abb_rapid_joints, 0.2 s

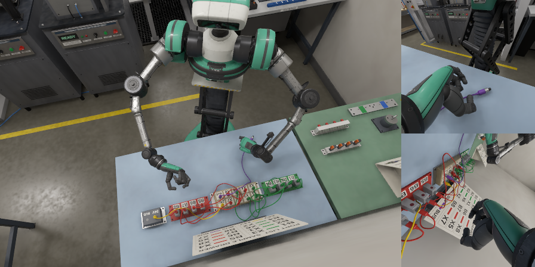R joints 72 35 -95 63 13 34 -22, 663 -64 1047, 90 41 -17, -41 91 1, 15, tips 17 26 107, 17 68 108, 6 43 74, -10 40 66, -21 39 59. L joints 48 55 -74 88 109 -89 -74, 287 238 897, -47 18 -87, 34 94 1, 17, tips 17 -24 107, 17 -70 108, 6 -43 74, -10 -40 66, -21 -39 59. Torso joints 382. Base. Camera 865 102 2021, -46 -12 -88, -20 98 -3
T_ROB_R: MoveAbsJ [71.6,34.8,-95.4,62.5,13.2,34.1,-22.4], vmax, fine, tool0;
T_ROB_R: g_MoveTo 14.6;
T_ROB_R: Set_thumb [16.7,25.9,106.7];
T_ROB_R: Set_index [17.1,67.9,108.0];
T_ROB_R: Set_middle [6.2,43.1,73.8];
T_ROB_R: Set_ring [-10.0,40.4,65.8];
T_ROB_R: Set_little [-21.3,38.8,59.5];
T_ROB_L: MoveAbsJ [48.0,55.2,-73.8,88.5,108.7,-89.4,-73.9], vmax, fine, tool0;
T_ROB_L: g_MoveTo 17.2;
T_ROB_L: Set_thumb [16.7,-24.4,106.8];
T_ROB_L: Set_index [17.0,-69.8,107.6];
T_ROB_L: Set_middle [6.2,-43.4,74.1];
T_ROB_L: Set_ring [-9.7,-40.3,65.8];
T_ROB_L: Set_little [-21.4,-38.8,59.3];
Set_torso [382.0];
Set_base [0.0,0.0,0.0];

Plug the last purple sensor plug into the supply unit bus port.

T_ROB_R: MoveAbsJ [71.6,34.8,-95.4,62.6,13.2,34.0,-22.4], vmax, fine, tool0;
T_ROB_R: Set_index [16.8,67.8,108.0];
T_ROB_R: Set_ring [-10.0,40.3,65.5];
T_ROB_R: Set_little [-21.1,38.8,59.4];
T_ROB_L: MoveAbsJ [46.7,56.3,-74.0,89.4,108.4,-88.2,-74.4], vmax, fine, tool0;
T_ROB_L: Set_thumb [17.5,-24.6,106.7];
T_ROB_L: Set_index [17.0,-70.0,108.3];
T_ROB_L: Set_middle [6.2,-43.0,73.8];
T_ROB_L: Set_ring [-9.8,-40.0,65.9];
T_ROB_L: Set_little [-21.1,-38.8,59.4];
Set_base [0.1,0.0,0.0];
